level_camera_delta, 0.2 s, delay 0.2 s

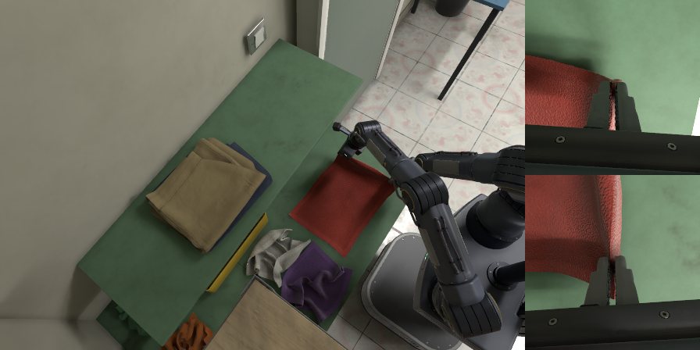R 371 1220 488, -23 96 16, 58 0 81, 6. L 196 1219 615, -24 96 17, 58 0 81, 5. Base. Camera 2070, -9 91 40, 100 10 0

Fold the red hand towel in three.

R500445493500492500502 L492445479499491498502 B500500500
